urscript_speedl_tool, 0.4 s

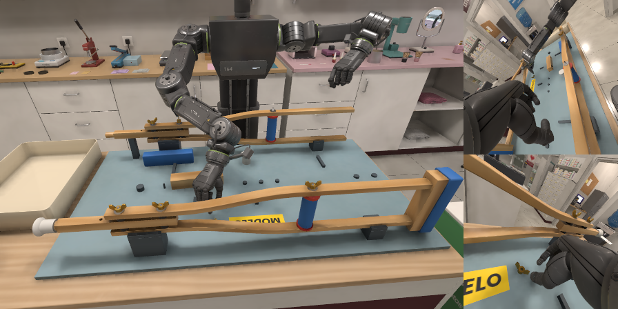R -54 490 485, 11 96 -24, -64 -12 -76, 7, tips 13 25 104, 13 53 105, 5 37 63, -8 34 56, -18 33 50. L 343 287 817, -1 100 0, 83 1 56, 18, tips 14 -18 91, 14 -61 91, 5 -36 62, -8 -34 55, -18 -33 50. Base. Camera 551, -1 55 83, 100 1 0

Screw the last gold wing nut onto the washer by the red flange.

speedl(in_tool([0.015, 0.006, 0.013, 0.02, 0.00, 0.22]), a=5) # right
rq_move(233) # right
set_thumb([0.000, 0.000, 0.000]) # right
set_index([0.000, 0.000, 0.000]) # right
set_middle([0.000, 0.000, 0.000]) # right
set_ring([0.000, 0.000, 0.000]) # right
set_little([0.000, 0.000, 0.000]) # right
speedl(in_tool([0.000, 0.000, 0.000, 0.00, 0.00, 0.00]), a=5) # left
rq_move(198) # left
set_thumb([0.000, 0.000, 0.000]) # left
set_index([0.000, 0.000, 0.000]) # left
set_middle([0.000, 0.000, 0.000]) # left
set_ring([0.000, 0.000, 0.000]) # left
set_little([0.000, 0.000, 0.000]) # left
set_base([0.000, 0.000, 0.000])
